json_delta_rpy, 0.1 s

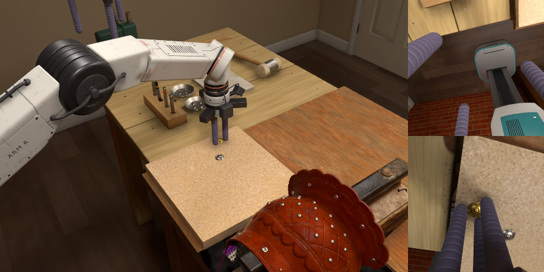R 765 -75 42, 0 0 -100, 86 -50 0, 22. L 568 128 359, 0 0 -100, 0 -100 0, 116. Camera 310 -824 740, 38 69 -62, 85 -52 -6

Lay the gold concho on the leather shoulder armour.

{"right": {"position": {"x": -0.4, "y": 5.7, "z": -0.1}}, "left": {"position": {"x": 0.0, "y": 0.1, "z": 0.0}}}
